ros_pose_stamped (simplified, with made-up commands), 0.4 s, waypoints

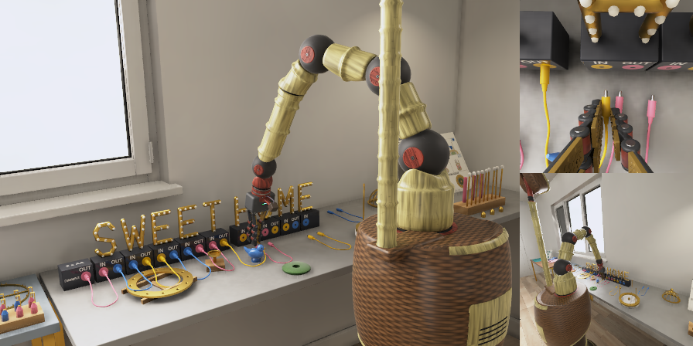R 620 158 50, 24 1 -97, 5 -100 0, 10. Base. Camera -816 1037 671, 82 -52 -22, -54 -84 -3
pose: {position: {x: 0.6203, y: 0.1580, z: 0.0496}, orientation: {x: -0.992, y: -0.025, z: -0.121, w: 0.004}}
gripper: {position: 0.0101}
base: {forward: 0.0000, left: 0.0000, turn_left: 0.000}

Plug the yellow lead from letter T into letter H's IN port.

pose: {position: {x: 0.6446, y: 0.1669, z: 0.0442}, orientation: {x: -0.992, y: -0.004, z: -0.124, w: 0.003}}
gripper: {position: 0.0003}
base: {forward: 0.0000, left: -0.0001, turn_left: 0.000}
